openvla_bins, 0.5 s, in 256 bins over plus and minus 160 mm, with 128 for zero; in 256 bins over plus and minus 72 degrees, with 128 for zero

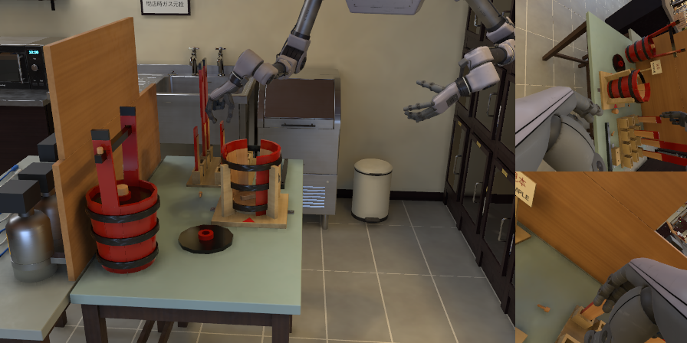R -128 -185 1939, 2 93 35, -100 0 7, 32, tips 15 23 124, 23 70 125, 5 70 126, -11 40 66, -27 38 59. L 514 -246 1810, -77 -15 62, 42 -85 32, 96, tips 15 12 123, 26 -105 124, 5 -106 125, -16 -106 122, -40 -102 103. Base. Camera 795, 0 -93 -37

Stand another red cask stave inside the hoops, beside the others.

122 108 211 129 128 130 86 128 128 128 128 128 128 128 128 128 128 128 128 128 128 128 128 128 128 128 128 128 255 128 128 128 128 128 128 128 128 128 128 128 128 128 128 128 128 128 128
